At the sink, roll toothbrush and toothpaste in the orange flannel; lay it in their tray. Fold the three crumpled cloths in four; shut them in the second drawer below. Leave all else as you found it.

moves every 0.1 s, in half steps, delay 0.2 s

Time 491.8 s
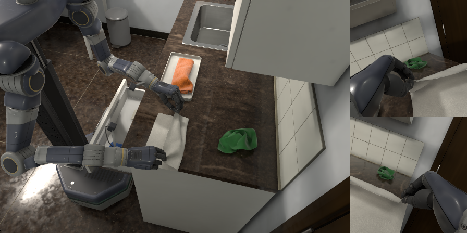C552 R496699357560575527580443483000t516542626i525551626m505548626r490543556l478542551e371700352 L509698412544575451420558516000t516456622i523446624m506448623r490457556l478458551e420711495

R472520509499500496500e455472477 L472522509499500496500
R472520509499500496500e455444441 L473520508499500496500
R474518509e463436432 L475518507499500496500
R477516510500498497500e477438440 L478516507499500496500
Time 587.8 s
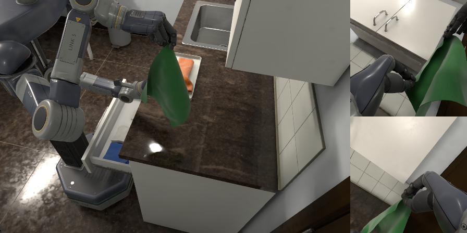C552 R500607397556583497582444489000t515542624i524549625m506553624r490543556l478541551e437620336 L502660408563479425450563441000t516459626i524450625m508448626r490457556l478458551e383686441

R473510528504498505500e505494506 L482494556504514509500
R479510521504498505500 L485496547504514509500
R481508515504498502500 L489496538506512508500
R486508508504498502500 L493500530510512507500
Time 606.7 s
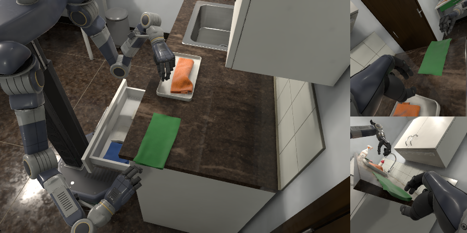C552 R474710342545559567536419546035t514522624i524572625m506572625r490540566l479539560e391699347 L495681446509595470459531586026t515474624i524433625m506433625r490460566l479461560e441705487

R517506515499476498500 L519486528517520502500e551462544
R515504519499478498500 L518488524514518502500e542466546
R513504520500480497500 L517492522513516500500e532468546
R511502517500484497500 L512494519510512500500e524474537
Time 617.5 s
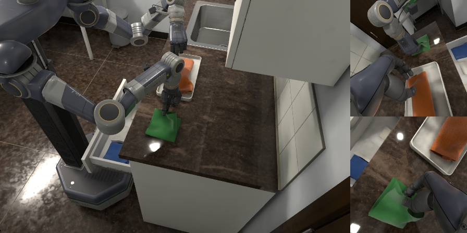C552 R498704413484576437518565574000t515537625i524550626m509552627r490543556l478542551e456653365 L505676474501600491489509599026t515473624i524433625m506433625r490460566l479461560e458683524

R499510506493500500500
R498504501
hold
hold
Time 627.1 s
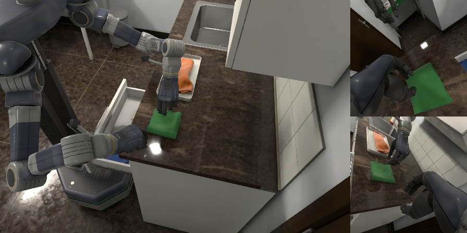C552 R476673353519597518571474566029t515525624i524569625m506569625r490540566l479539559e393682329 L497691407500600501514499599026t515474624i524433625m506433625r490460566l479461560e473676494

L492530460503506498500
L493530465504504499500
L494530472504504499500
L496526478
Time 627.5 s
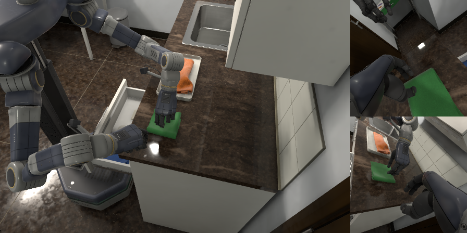C552 R476673353519597518571474566029t515525624i524569625m506569625r490540566l479539559e393682329 L495698397501600504518496598026t515474624i524433625m506433625r490460566l479461560e474675486

L496524485502502499500
L496522495
L497522500
L498522501
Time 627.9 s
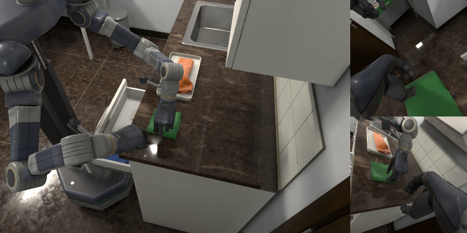C552 R476673353519597518571474566029t515525624i524569625m506569625r490540566l479539559e393682329 L495704392501600507520493598026t515474624i524433625m506433625r490460566l479461560e473675481

L498520501
L498516501
L497514502
L497512502
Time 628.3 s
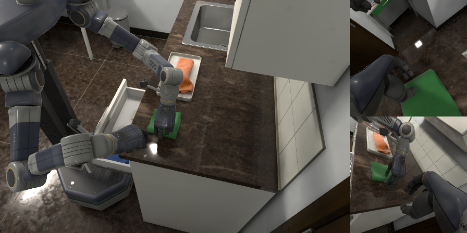C552 R476673353519597518571474566029t515525624i524569625m506569625r490540566l479539559e393682329 L495709392501600506520493598026t515474624i524433625m506433625r490460566l479461560e472677481

L498508501
hold
hold
hold
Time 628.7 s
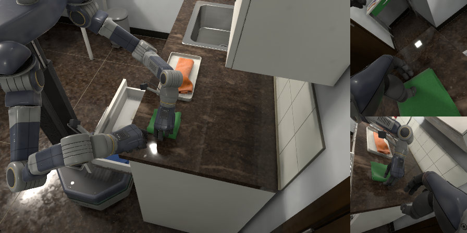C552 R476673353519597518571474566029t515525624i524569625m506569625r490540566l479539559e393682329 L495711392501600506520493598026t515474624i524433625m506433625r490460566l479461560e471678481

hold
hold
L499498506
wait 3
Lt500499500m500501500
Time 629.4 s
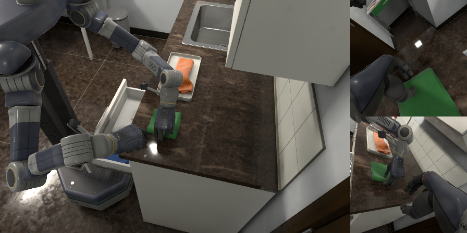C552 R476673353519597518571474566029t515525624i524569625m506569625r490540566l479539559e393682329 L495711392501600506520494598026t515473624i524433625m506433625r490460566l479461560e471678481

Lt501492499i499503500m500504499r500500499l500499499
Lt500498500i499500500m500501500r500500501
Lt501491498i499504499m500504499r500500499l500499498
Lt500502500i501499500m500499500r500500501l501500501
Lt500496499i500502500m500502499r500500499l501500500
Lt499503502i501500501m500500501r500500501l500501501
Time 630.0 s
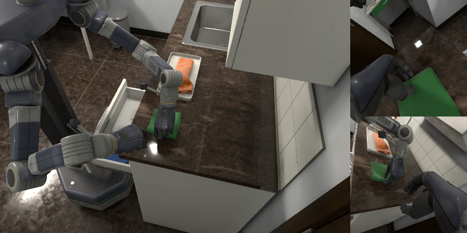C552 R476673353519597518571474566029t515525624i524569625m506569625r490540566l479539559e393682329 L495711392501600506520494598016t516467623i523435625m506436625r490460565l478460558e471678481

Lt500499500m500501500r499500500
Lt501491498i500504499m500505499r500500498l500500498
Lt500501500i500502500m500500501r500500501l501500500
Lt500502501m500499501r500500501
Lt500497499i499503499m500502499r500499500l501500500
Lt501486496i499507498m499507497r500500497l500500498
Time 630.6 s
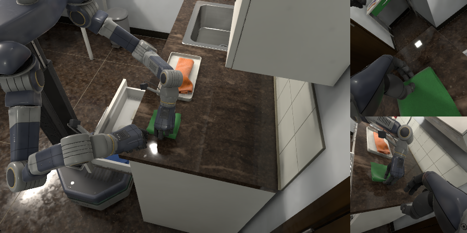C552 R476673353519597518571474566029t515525624i524569625m506569625r490540566l479539559e393682329 L495711392501600506520494598010t516463623i524438625m506439624r490460565l479461558e471678481

Lt502483494i499509497m499508496
Lm500506498r500500497l501500497
Lt501490496r500500497
Li499505499r500500497l501499498
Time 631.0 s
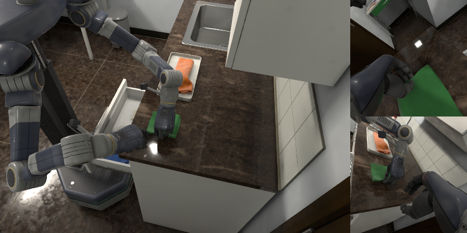C552 R476673353519597518571474566029t515525624i524569625m506569625r490540566l479539559e393682329 L495711392501600506520494598001t516458621i523442624m506442623r490460564l479461557e471678481

Lt501490496i499506498m499505498r500500497l500500498
Lt501489496m499506498r500500497l500500498
Li499506498l500500498
Lr500499498l500499498
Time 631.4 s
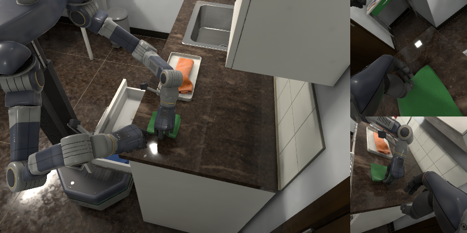C552 R476673353519597518571474566029t515525624i524569625m506569625r490540566l479539559e393682329 L495711392501600506520494598000t516458621i523442624m506443623r490460561l479460555e471678481

Li499507498r500499498
Lt501488496m500506498l500499499
Lr499499499l500499499
Lm500507497
Lt501487495i499508498r500499499l500499499
Lm500508497r500498499
Li498509497
Lt501486494
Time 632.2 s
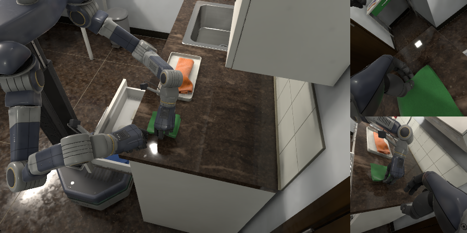C552 R476673353519597518571474566029t515525624i524569625m506569625r490540566l479539559e393682329 L495711392501600506520494598000t516458622i524443625m506443624r490458556l478458551e471678481

L498496504i498509497m499508496
L499490506
L500482507
L499474508
L497468510497500500500t501485494
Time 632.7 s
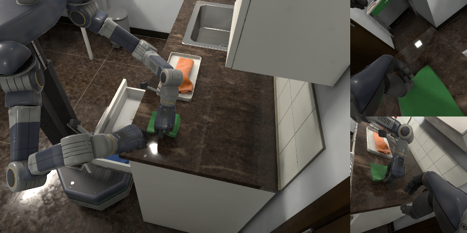C552 R476673353519597518571474566029t515525624i524569625m506569625r490540566l479539559e393682329 L495710393501600506520494598000t516458623i523443625m506444624r490457556l478458551e471678481

L498464511
L498464511e512482506
L498462511
L498460514498500501500
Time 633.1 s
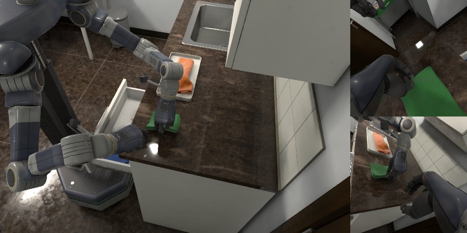C552 R476673353519597518571474566029t515525624i524569625m506569625r490540566l479539559e393682329 L495703394501600505520495598000t516458623i523443625m506444624r490457556l478458551e472677482

L497454515
L496448518496500501500
L495446519494500502500
L491444522494500502500
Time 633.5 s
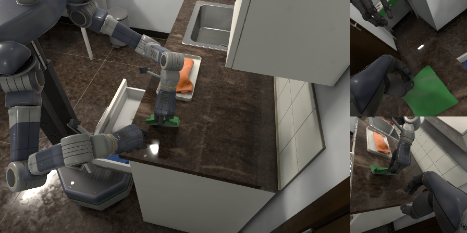C552 R476673353519597518571474566029t515525624i524569625m506569625r490540566l479539559e393682329 L495693397501600504520496598000t516458623i523443625m506444624r490457556l478458551e475673484

L490444523491500502500
L489450526491500502500
L491458527493500500500
L486468528494500502500
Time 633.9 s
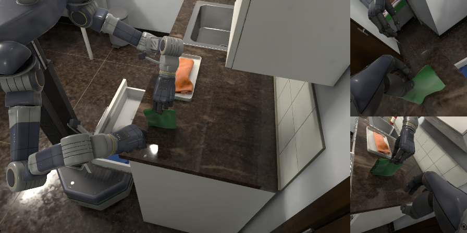C552 R476673353519597518571474566029t515525624i524569625m506569625r490540566l479539559e393682329 L493681401500600498520502598000t516458623i523443625m506444624r490457556l478458551e476671486

L480476533494500502500e498504527
L475482539494500502500
L470484543494500502500
L465484547494500502500
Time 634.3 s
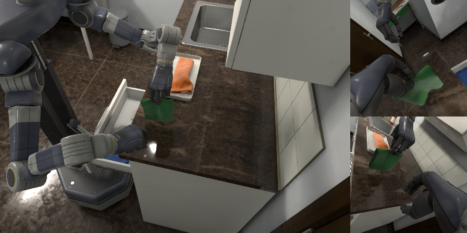C552 R476673353519597518571474566029t515525624i524569625m506569625r490540566l479539559e393682329 L490675407499600493520507598000t516458623i523443625m506444624r490457556l478458551e476672491

L459486552494500502500
L457488553
L454490552497500502500
L453492551
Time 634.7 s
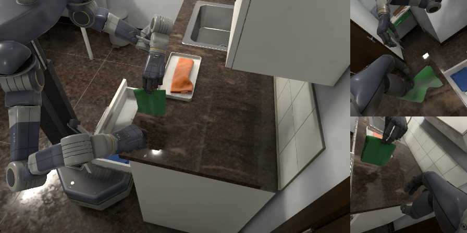C552 R476673353519597518571474566029t515525624i524569625m506569625r490540566l479539559e393682329 L482672417498599488520512597000t516458623i523443625m506444624r490457556l478458551e472677499

L456496548498502501500
L455500547e479518531
L454504545500500500500e480510546
L450510546e475512549
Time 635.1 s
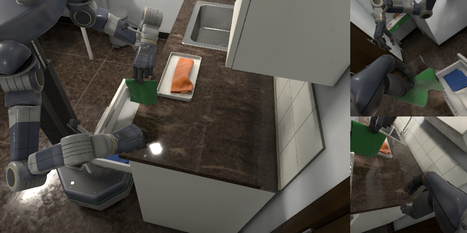C552 R476673353519597518571474566029t515525624i524569625m506569625r490540566l479539559e393682329 L472671428497599486520514597000t516458623i523443625m506444624r490457556l478458551e468682505

L446518548e464522545
L445524547e456524548
L444528545e449524549
L448534544e439524549
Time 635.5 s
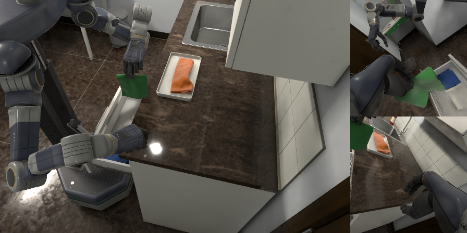C552 R476673353519597518571474566029t515525624i524569625m506569625r490540566l479539559e393682329 L461674438498599486520514597000t516458623i523443625m506444624r490457556l478458551e461686515

L455538540e431532538
L463538534e430534523
L473538528e433528521
L484540522e435518524
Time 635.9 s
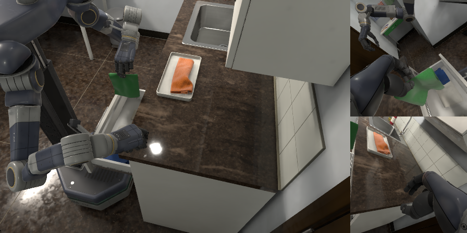C552 R476673353519597518571474566029t515525624i524569625m506569625r490540566l479539559e393682329 L451682447497599486520514597000t516458623i523443625m506444624r490457556l478458551e447692525

L492544516e437514520
L495550514e433518508
L497556512e424528493
L497560512e424522493
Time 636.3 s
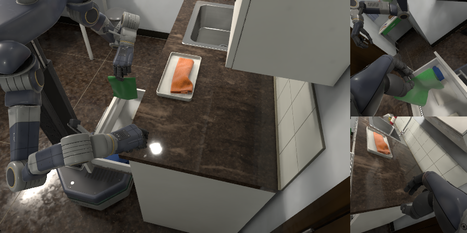C552 R476673353519597518571474566029t515525624i524569625m506569625r490540566l479539559e393682329 L448691451497599486520514597000t516458623i523443625m506444624r490457556l478458551e432697530

L496564511e430504511
L497566510e435494517
L498568511e449482532
L497566510e469466551
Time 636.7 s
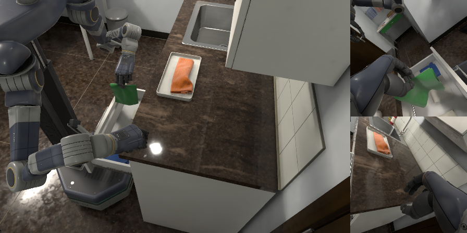C552 R476673353519597518571474566029t515525624i524569625m506569625r490540566l479539559e393682329 L447703453497599486520514597000t516458623i523443625m506444624r490457556l478458551e415701530

L496564508e487456558
L496560505e498458550
L498554504e505466539
L500546503e510472530
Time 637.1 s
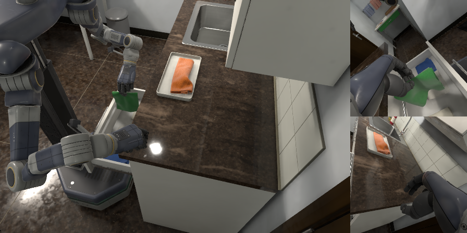C552 R476673353519597518571474566029t515525624i524569625m506569625r490540566l479539559e393682329 L447720455497599487520514597000t516458623i523443625m506444624r490457556l478458551e407695539

L498542501e514476525
L498540501e516478521
L498540501e519480518
L498538501e522480516
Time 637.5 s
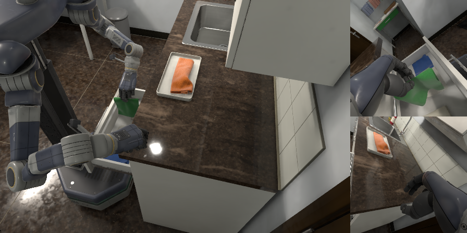C552 R476673353519597518571474566029t515525624i524569625m506569625r490540566l479539559e393682329 L447731455497599487520514597000t516458623i523443625m506444624r490457556l478458551e409688546

L498536501e524482515
L498532501e523484510
L497528500e518490507
L498522501e511496502
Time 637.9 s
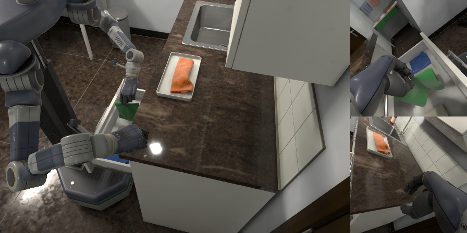C552 R476673353519597518571474566029t515525624i524569625m506569625r490540566l479539559e393682329 L447738455497599487520514597000t516458623i523443625m506444624r490457556l478458551e414683550

L498516501e504500499
L498510501
hold
hold
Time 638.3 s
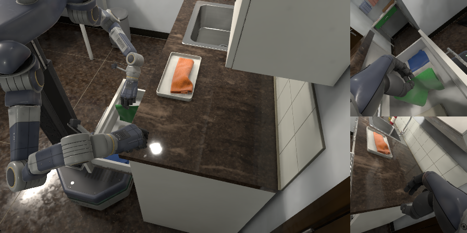C552 R476673353519597518571474566029t515525624i524569625m506569625r490540566l479539559e393682329 L447744455497599487520514597000t516458623i523443625m506444624r490457556l478458551e417682551

hold
hold
hold
L499500498
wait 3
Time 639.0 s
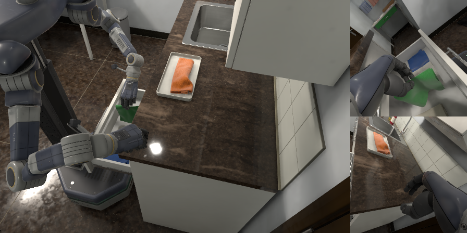C552 R476673353519597518571474566029t515525624i524569625m506569625r490540566l479539559e393682329 L447744455497599486520514597000t516458623i523443625m506444624r490457556l478458551e417682550

hold
hold
hold
hold
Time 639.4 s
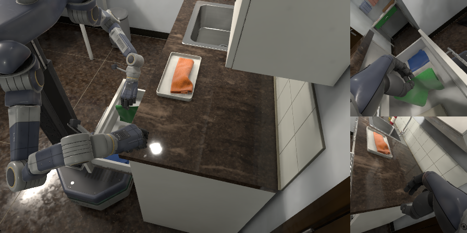C552 R476673353519597518571474566029t515525624i524569625m506569625r490540566l479539559e393682329 L447744455497599486520514597000t516458623i523443625m506444624r490457556l478458551e417682550

hold
hold
hold
L496504491
L494510479
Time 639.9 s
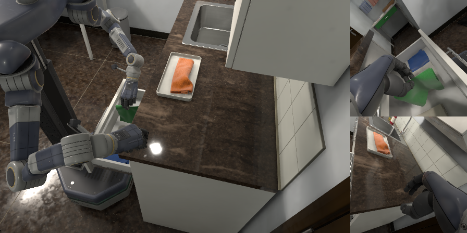C552 R476673353519597518571474566029t515525624i524569625m506569625r490540566l479539559e393682329 L447744455497599487520514597000t516458623i523443625m506444624r490457556l478458551e417682550

L495514474
L493516470
L492518473
L493518478
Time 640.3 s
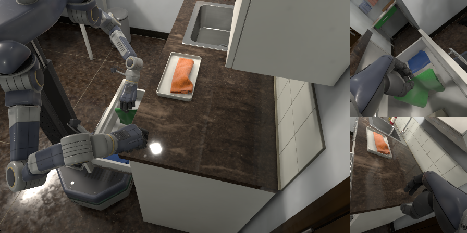C552 R476673353519597518571474566029t515525624i524569625m506569625r490540566l479539559e393682329 L447747450497599487520514597000t516458623i523443625m506444624r490457556l478458551e419685548

L495518481502500499500
L495518481
L493518478503500498500
L493518478504500499500
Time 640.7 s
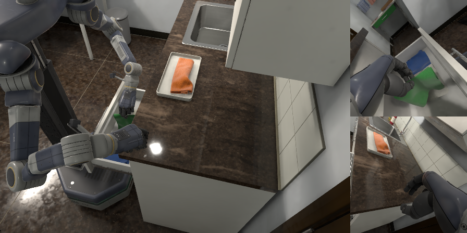C552 R476673353519597518571474566029t515525624i524569625m506569625r490540566l479539559e393682329 L445751445497599487520513597000t516458623i523443625m506444624r490457556l478458551e421689544

L493516475504500499500
L493514475506500498500
L492514476506500498500
L493516478506500498500
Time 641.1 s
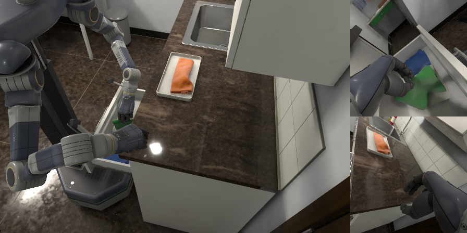C552 R476673353519597518571474566029t515525624i524569625m506569625r490540566l479539559e393682329 L444755440498600491520509597000t516458623i523443625m506444624r490457556l478458551e423693539

L494518479507500500500
L494520479507500500500
L493520478508500497500e493524468
L494520479508500497500
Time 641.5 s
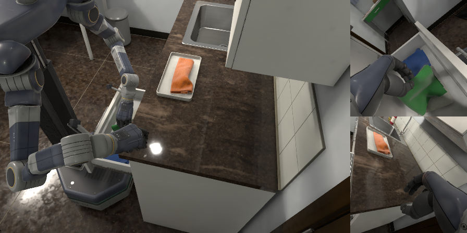C552 R476673353519597518571474566029t515525624i524569625m506569625r490540566l479539559e393682329 L443759435499600496521505598000t516458623i523443625m506444624r490457556l478458551e424697533

L495520481506500498500
L494522482506500498500
L495522484509500498500
L495520484510500497500
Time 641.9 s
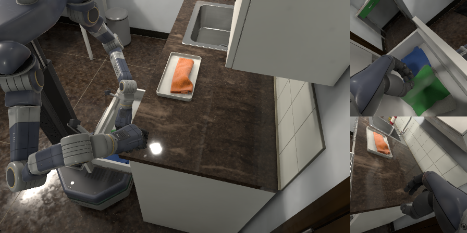C552 R476673353519597518571474566029t515525624i524569625m506569625r490540566l479539559e393682329 L442764430500600502521498598000t516458623i523443625m506444624r490457556l478458551e423702526

L496520485510500497500
L496520485510500497500
L495520486510500497500
L496520488510500497500
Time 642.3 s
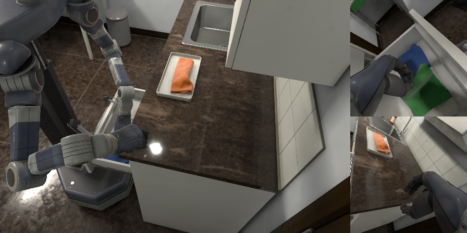C552 R476673353519597518571474566029t515525624i524569625m506569625r490540566l479539559e393682329 L442769427502600510521490597000t516458623i523443625m506444624r490457556l478458551e422706519

L496518488510500497500
L496516488512500496500
L497516490512500496500
L496516491513500497500
